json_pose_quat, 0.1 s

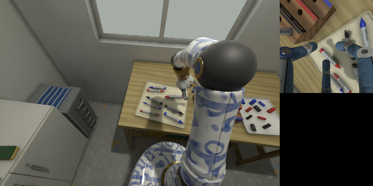R 494 -51 174, 5 -41 -91, -24 88 -40, 43, tips 0 -29 146, 26 15 146, -25 14 146. Base. Camera 15 161 750, 61 8 -79, 13 -99 0
{"arm": {"position": [0.494, -0.051, 0.174], "rotation": [0.003, 0.123, -0.970, 0.209], "gripper": 0.043, "thumb": [0.000, -0.029, 0.146], "index": [0.026, 0.015, 0.146], "middle": [-0.025, 0.014, 0.146]}, "base": [0.000, 0.000, 0.000]}

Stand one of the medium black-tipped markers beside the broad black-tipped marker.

{"arm": {"position": [0.485, -0.040, 0.143], "rotation": [0.004, 0.080, -0.988, 0.131]}}
